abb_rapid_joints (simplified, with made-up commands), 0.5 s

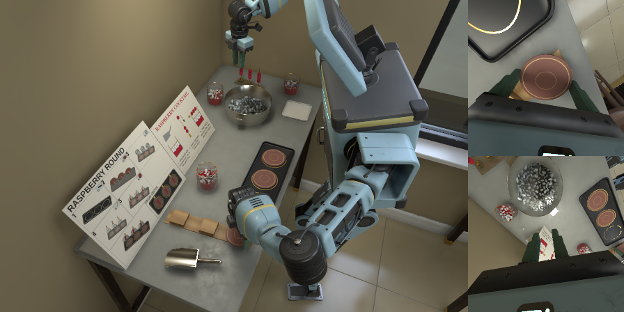R joints -9 139 23 106 -47 72 164, 420 -332 1186, 0 1 -100, -70 71 1, 24. L joints 101 57 -113 118 76 -69 90, 380 271 892, 1 0 -100, -42 91 0, 97. Torso joints 495. Base. Camera 376 900 1970, 3 -68 -74, -100 -6 1
T_ROB_R: MoveAbsJ [-9.3,139.1,23.1,105.9,-47.1,72.2,164.3], v10, fine, tool0;
T_ROB_R: g_MoveTo 24.3;
T_ROB_L: MoveAbsJ [100.7,56.5,-113.0,118.2,75.6,-68.6,89.9], v10, fine, tool0;
T_ROB_L: g_MoveTo 96.6;
Set_torso [495.1];
Set_base [0.0,0.0,0.0];

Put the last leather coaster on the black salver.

T_ROB_R: MoveAbsJ [-9.7,139.1,23.0,105.8,-47.2,72.1,164.2], v10, fine, tool0;
T_ROB_L: MoveAbsJ [103.9,52.2,-110.7,123.4,78.9,-73.1,96.5], v150, fine, tool0;
T_ROB_L: g_MoveTo 90.3;
Set_torso [496.1];
